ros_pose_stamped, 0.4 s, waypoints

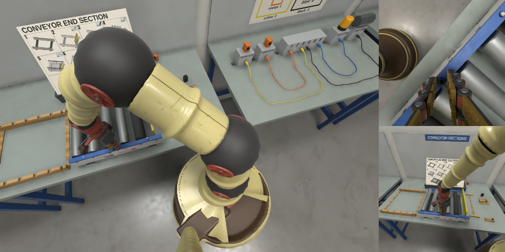R 466 249 111, 0 0 -100, 93 38 0, 19. Base. Camera 25 156 905, 34 -28 -90, -62 -78 0
pose: {position: {x: 0.4664, y: 0.2488, z: 0.1107}, orientation: {x: 0.558, y: 0.830, z: -0.001, w: 0.000}}
gripper: {position: 0.0191}
base: {forward: 0.0000, left: 0.0000, turn_left: 0.000}

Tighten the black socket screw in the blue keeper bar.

pose: {position: {x: 0.4664, y: 0.2486, z: 0.1113}, orientation: {x: 0.130, y: 0.991, z: -0.001, w: 0.000}}
base: {forward: 0.0000, left: -0.0002, turn_left: 0.000}
